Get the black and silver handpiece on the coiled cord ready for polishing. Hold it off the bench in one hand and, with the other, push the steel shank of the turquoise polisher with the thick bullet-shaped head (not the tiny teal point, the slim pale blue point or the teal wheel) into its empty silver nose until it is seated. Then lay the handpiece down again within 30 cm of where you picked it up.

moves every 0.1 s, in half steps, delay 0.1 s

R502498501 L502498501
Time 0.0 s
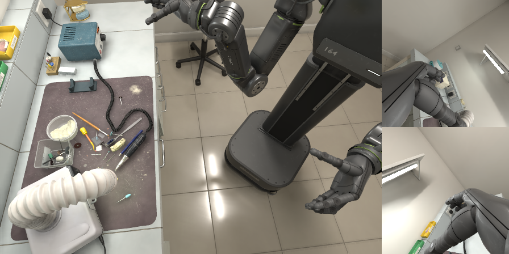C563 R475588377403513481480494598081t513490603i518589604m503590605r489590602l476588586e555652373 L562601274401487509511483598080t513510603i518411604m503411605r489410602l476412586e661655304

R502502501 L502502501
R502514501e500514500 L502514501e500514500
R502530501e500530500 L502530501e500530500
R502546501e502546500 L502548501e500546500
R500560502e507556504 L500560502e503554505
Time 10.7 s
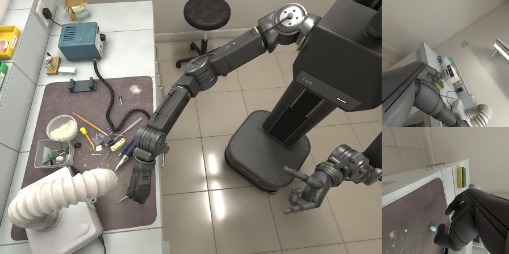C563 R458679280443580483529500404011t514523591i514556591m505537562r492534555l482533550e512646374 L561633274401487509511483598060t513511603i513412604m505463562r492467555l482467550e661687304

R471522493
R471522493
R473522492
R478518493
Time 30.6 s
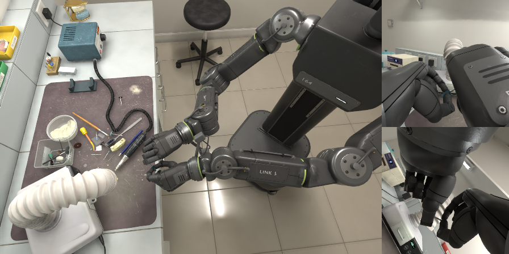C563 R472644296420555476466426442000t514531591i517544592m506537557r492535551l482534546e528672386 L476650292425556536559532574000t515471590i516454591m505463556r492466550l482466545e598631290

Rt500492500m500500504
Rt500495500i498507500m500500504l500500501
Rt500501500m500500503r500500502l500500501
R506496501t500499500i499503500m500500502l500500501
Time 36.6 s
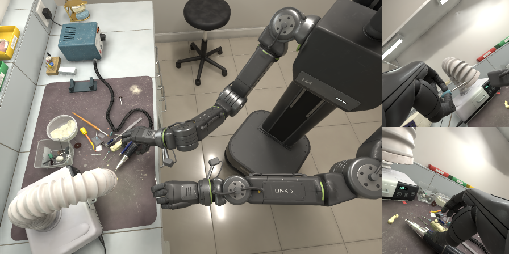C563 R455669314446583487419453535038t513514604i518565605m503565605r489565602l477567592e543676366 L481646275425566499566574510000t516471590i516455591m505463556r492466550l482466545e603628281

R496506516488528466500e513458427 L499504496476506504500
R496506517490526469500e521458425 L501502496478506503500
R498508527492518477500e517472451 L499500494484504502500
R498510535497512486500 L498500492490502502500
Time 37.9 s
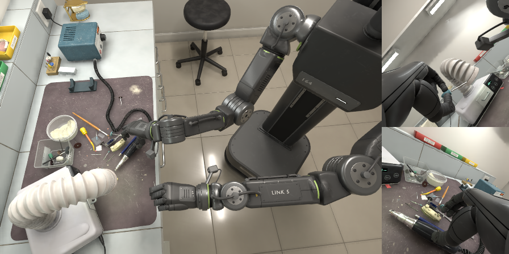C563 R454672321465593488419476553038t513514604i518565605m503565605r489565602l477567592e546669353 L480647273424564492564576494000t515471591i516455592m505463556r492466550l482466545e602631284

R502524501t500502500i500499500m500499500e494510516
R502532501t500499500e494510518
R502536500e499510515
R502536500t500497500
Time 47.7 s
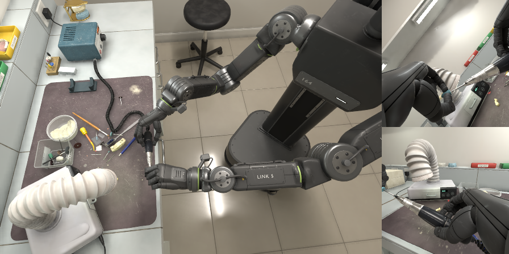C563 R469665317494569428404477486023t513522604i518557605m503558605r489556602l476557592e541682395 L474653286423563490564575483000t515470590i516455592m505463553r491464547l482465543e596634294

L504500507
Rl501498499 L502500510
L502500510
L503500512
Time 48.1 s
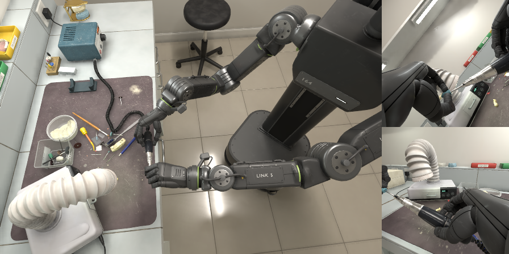C563 R469665317494569428404477486023t513522604i518557605m503558605r489556602l477557592e541682395 L474653287423563490564575483000t515471590i516455592m505463553r491464547l482465543e596635294

L503502512
L503502512
L503502512
L503502512
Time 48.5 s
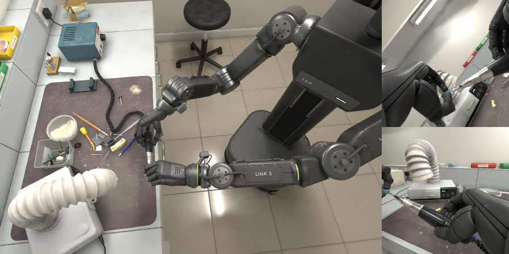C563 R469665317494569428404477486023t513522604i518557605m503558605r489556602l477557591e541682395 L474654288423563490564575483000t515471590i516455592m505463553r491464547l482465543e596635295

L502500510
L502500508
L504500507
L504500507
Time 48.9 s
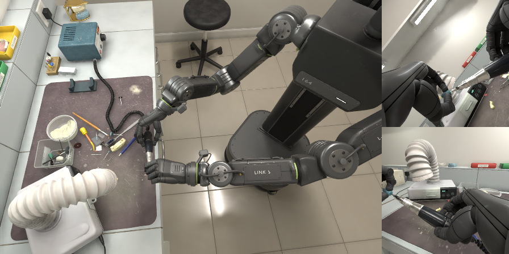C563 R469665317494569428404477486023t513522604i518557605m503557605r489556602l477557591e541682395 L473654290423563490564575483000t515471590i516455592m505463553r491464547l482465543e595636296

hold
L503498505
L503498505
hold
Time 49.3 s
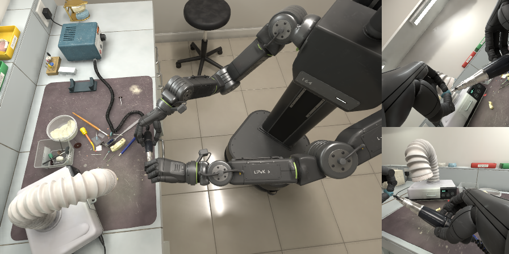C563 R469665317494569428404477486023t512522604i518557605m503557605r489556602l477557591e541682396 L473655290423563490564575483000t515471590i516455592m505463553r491464547l482465543e595636296

hold
L504496501
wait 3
R502496501
hold
L506496501
L506496499
L507496496
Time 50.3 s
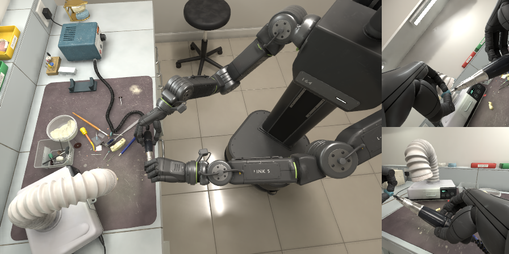C563 R469665318494569428404477486023t512522604i518557605m503557605r489556602l477557591e541682396 L473655290423563490564575483000t515471590i516455592m505463553r491464547l482465543e595636296

Rt501524491l500499500 L507494494
hold
hold
R502498501
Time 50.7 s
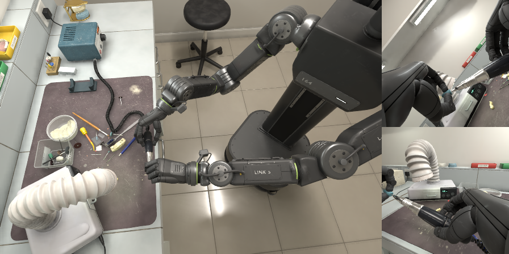C563 R469665317494569428404477486023t513522604i518557605m503558605r489556602l477557592e541682396 L473654290423563490564575483000t516471591i516455592m505463553r491464547l482465543e596636296

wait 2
Lt500497499i501503499
Lt500500499i500501500
Lt500501500i500499500
Lt500502500i499498500
Lt500503500i499497500
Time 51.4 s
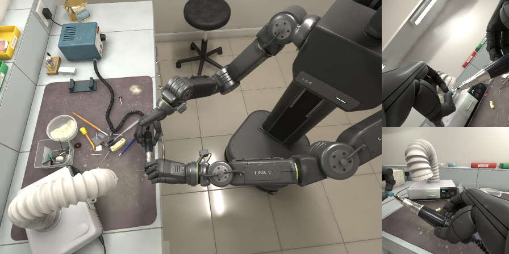C563 R469665317494569428404477486023t513523604i518557605m503558605r489556602l477557592e541682396 L473654289423563490564575483000t516471590i516455592m505463553r491464547l482465543e596636295

Lt500506501i499492500m500501503r500500501l500500501
Lt499503500m500501506r501503503l501502503
Lt499501500m500501506r500501503l500501503
Lm500500505r500502505l501502505
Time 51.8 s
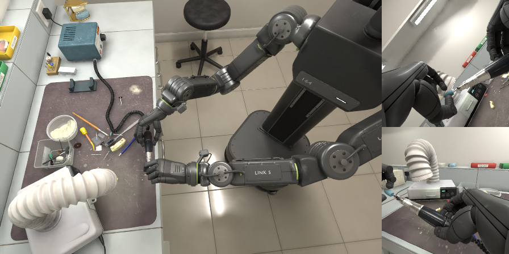C563 R469665318494569428404477486023t513523604i518557605m503558605r489556602l477557592e541682396 L473654289423563490564575483007t516476591i515448592m505464555r491464548l482465544e596636295

Lm500500504
L505496497t499504500i499496500r500501504
L507492488r500500502
L513484476t499505500i499495500r500500502l500500501
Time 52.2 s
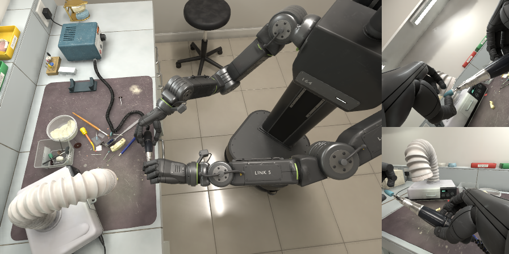C563 R469665317494569428404477486023t513523604i518557605m503558605r489556602l477557592e541682396 L473654289423563490564575483008t515476591i515446592m505464561r491466554l482467549e596636295

L521474466t500504500i500496500
R502502501499502506500 L528468462t500504500i500496500m500500501
R499514506498508515500 L529468466500498500500t499507500i499493499
R497526511497514521500 L529470474
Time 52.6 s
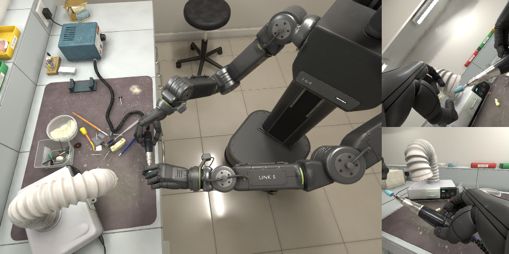C563 R469665318493569428404476486023t513523604i518557605m503558605r489556602l477557592e541682396 L475651285423563490564575483016t514481591i514440592m505464562r491466555l482467550e598634291

R493534512496520526500 L529470483502498501500
R491536513496522526500 L530472487
R490536511498524525500e554522487 L530472488
R490538511501526522500e546516487 L531472490
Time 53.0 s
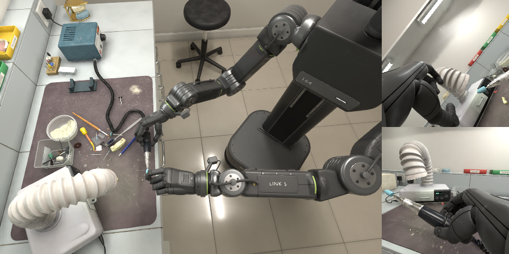C563 R467670319478566428407464496023t513523604i518557605m503558605r489556602l477557592e548686396 L480647281423563489564575485025t513487591i513434591m505464563r491466555l482467550e603631283

R488536509507528519500e536512481 L533472492
R487534505511528512500e523506476 L533470494
R486528501516526504500e505500472 L533472494
R485522499519524495500e486494477 L533472494
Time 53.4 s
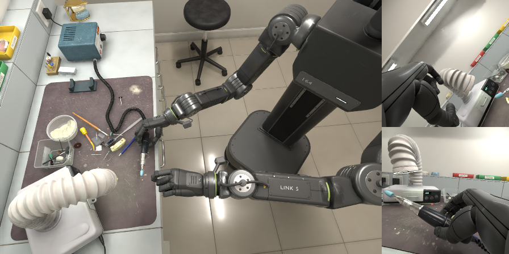C563 R464676321461564434412454508023t513523604i518557605m503558605r489556602l477557592e555688393 L484642279423563489564575485025t513487591i513434591m505464563r491466555l482467550e607628277

R487514499522520488500e467488483 L532474494
R489508499522516482500e457484484 L532474496
R491504496524512480500e455480478 L534472496
R493502496525510477500 L534472496498502500500
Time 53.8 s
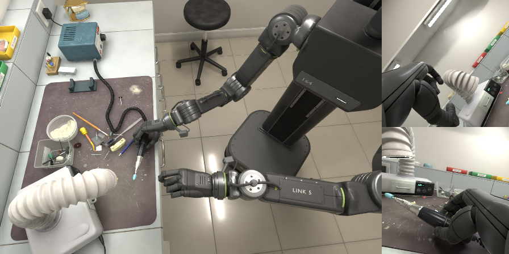C563 R461680321457573447411457514022t513523604i518557605m503558605r489556602l477557592e552687390 L489638278423563489564576485025t513487591i513434591m505464563r491466555l482467550e612624272

R495500495525506477500 L534474496
R497498495523506478500 L534474496
R497496495521504478500 L532478496500502498500
R499496494518502481500 L528480497
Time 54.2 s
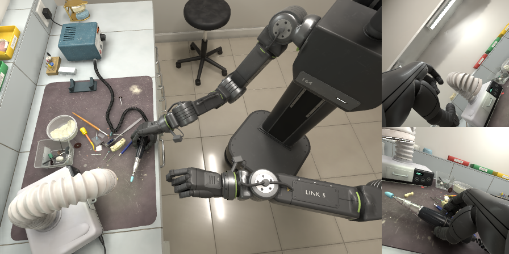C563 R460682320464584460407467513023t513523604i518557605m503558605r489556602l477557592e546684386 L494634278423563489564575484025t513487591i513434591m505464563r491466555l482467550e617621268

R499496494515502484500 L524484496
R499498494510500489500 L518486498
R501498496507500494500
hold
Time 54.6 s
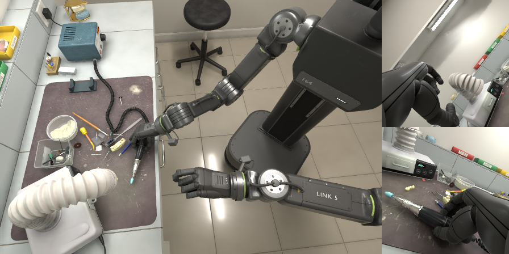C563 R460682320472591468404475511022t513523604i518557605m503558605r489556602l477557592e542681381 L498632277423563490564575483025t513487591i513434591m505464563r491466555l482467550e620618266

hold
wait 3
L502500500
hold
hold
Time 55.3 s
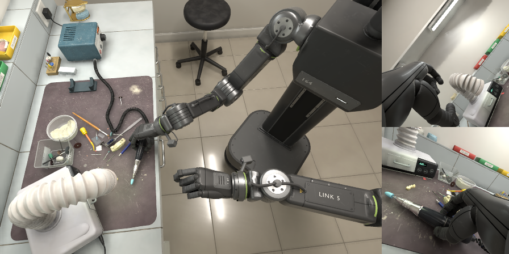C563 R460682319473591469404476511022t513523604i518557605m503558605r489556602l477557592e541680381 L498631277423564490564575483025t513487591i513434591m505464563r491466555l482467550e621617266

Rm500495498l502499500 L502498501
L502498501
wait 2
R502498501l499500500
R502500501
R502502501
R502504501
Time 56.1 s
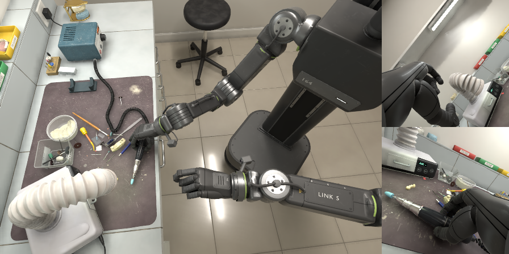C563 R460682319473591469404476511022t513523604i518557605m503557605r489556602l477557592e542680381 L498631277423563490564575483025t513487591i513434591m505464563r491466555l482467550e620617266

R502504500
R502504500
R502504501
R502506501
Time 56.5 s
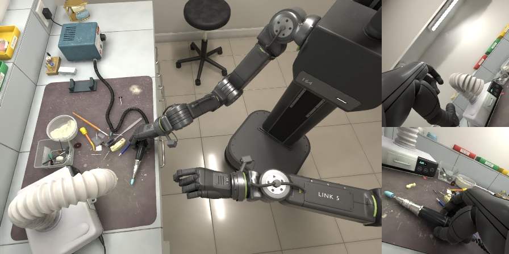C563 R459683319473591469404475511022t513523604i518557605m503558605r489556602l477558592e542681381 L498631277423563490564575483025t513487591i513434591m505464563r491466555l482467550e620617266

R502506500
R502496500
R502496500
hold
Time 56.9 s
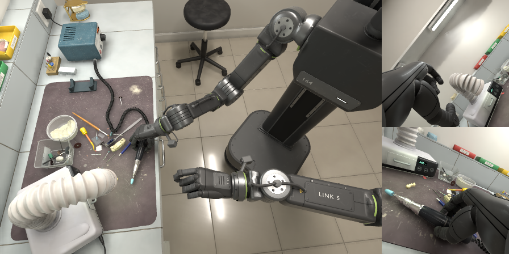C563 R460683319473591469404475511022t513523604i518558605m503558605r489556602l477558592e542681381 L498631277423563490564575483025t513487591i513434591m505464563r491466555l482467550e620617266

hold
hold
hold
Rt500512497i499493498m500498499r501498500
Rt500499500i500499500m500499500r500499500
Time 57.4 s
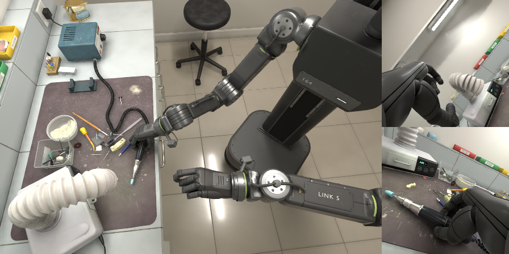C563 R459683319473591469404476511022t513523604i518558605m503558605r489556602l477558592e542681381 L498631277423563490564575483025t513487591i513434591m505464563r491466555l482467550e620617266

Ri500501500m500501500r500501500l500501500
Rt500499500i500502500m500502500r500502500l500502500
Rt500499500i500503500m500503500r500503500l500503500
Rt500498500i500503500m500503500r500503500l500504500
Rt500496500i500503500r500504500l500504500
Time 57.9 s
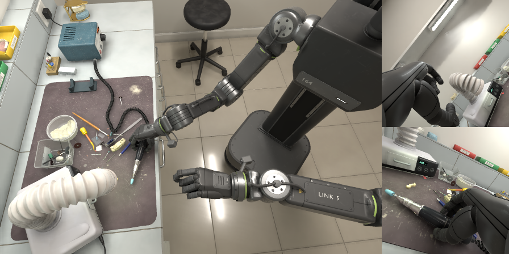C563 R459683319473591469404476511028t513520604i518560605m503560605r490559603l477560592e542681381 L498631277423563490564575483025t513487591i513434591m505464563r491466555l482467550e620617266

Rl500504500
Rr500503500l500503500
Rm500501500
R502494501t500497500i500502500m500503500r500503500l500503500
R502486501
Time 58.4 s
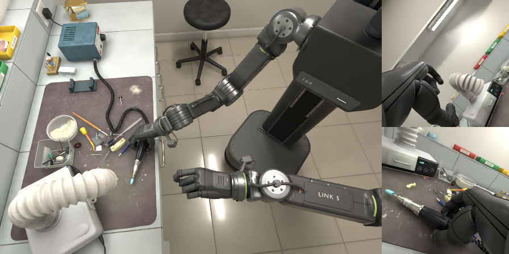C563 R459683319473591469404476511034t513516604i518563605m503562605r489563603l477564592e542681381 L498631277423563490564575483025t513487591i513434591m505464563r491466555l482467550e620617266

R502470501t500496500i500503500m500504500r500504500l500504500
R502454500
R506438501502502501500t500495500i500505500m500505500r500505500l500504500
R510422500505508505500t500495500i500505500m500505500r500505500l500505500e504484448
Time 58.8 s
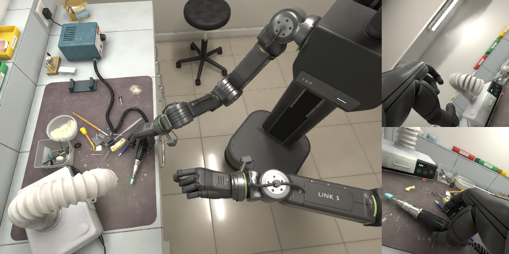C563 R460680319473591469404476511041t513513604i518566605m503566605r489567603l477568592e541680380 L498631277423563490564575483025t513487591i513434591m505464563r491466555l482467550e620617266

R517414502l500503500e533484409
R521412503500500500500l500502500e560478374
R521432503497494497500e561474380
R515460502497494497500e542478420
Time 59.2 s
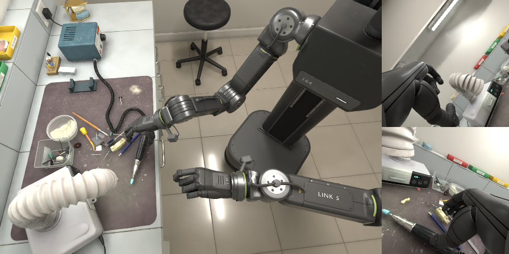C563 R461667320471591471404474513050t513508604i518570605m503571605r489571603l477572592e544677368 L498631277423563490564575483025t513487591i513434591m505464563r491466555l482467550e620617266

hold
hold
hold
hold
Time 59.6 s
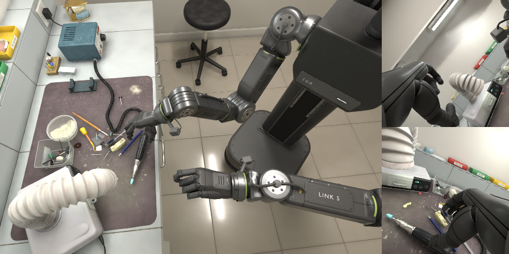C563 R463662320473591469404476511050t513508604i518570605m503571605r489571603l477573592e549675359 L498631277423563490564575483025t513487591i513434591m505464563r491466555l482467550e620617266

hold
hold
hold
hold
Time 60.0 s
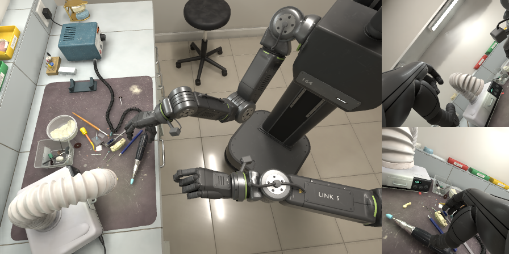C563 R463662320473591469404475511050t513508604i518570605m503571605r489571603l477573592e550675359 L498631277423563490564575483025t513487591i513434591m505464563r491466555l482467550e620617266

hold
hold
hold
hold
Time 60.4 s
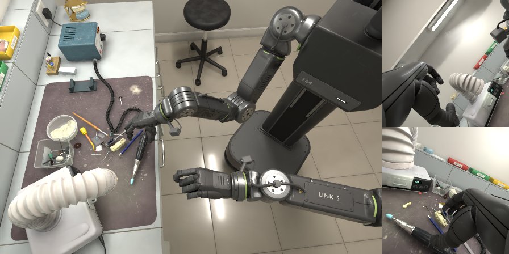C563 R463662320473591469404475511050t513508604i518570605m503571605r489571603l477573592e550675359 L498631277423563490564575483025t513487591i513434591m505464563r491466555l482467550e620617266

done
